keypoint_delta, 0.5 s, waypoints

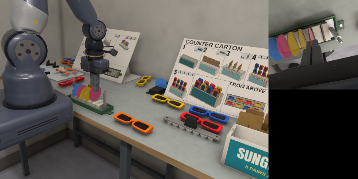R -139 298 786, 0 100 0, 80 0 -60, 1. Base. Camera 1180, 2 35 94, 100 -5 0

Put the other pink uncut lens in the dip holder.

R500519501504501497497501503 B500500500
